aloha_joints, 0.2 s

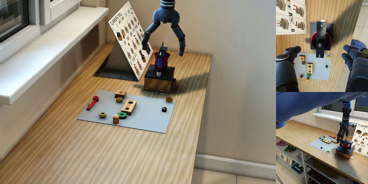R joints 118 39 -126 108 -67 14 -34, 752 -255 189, 1 0 -100, -99 -16 -1, 137, tips 0 -80 177, 15 79 179, -15 79 179. Torso joints 641. Base. Camera 261 1483 814, 29 -86 -42, -94 -35 6
[2.055, 0.677, -2.195, 1.881, -1.166, 0.243, -0.586, 0.90, 0.000, -0.080, 0.177, 0.015, 0.079, 0.179, -0.015, 0.079, 0.179, 0.641, 0.000, 0.000, 0.000]

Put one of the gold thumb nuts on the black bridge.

[2.072, 0.654, -2.164, 1.925, -1.182, 0.262, -0.521, 0.80, 0.000, -0.074, 0.177, 0.015, 0.068, 0.178, -0.015, 0.068, 0.178, 0.641, 0.000, 0.000, 0.000]
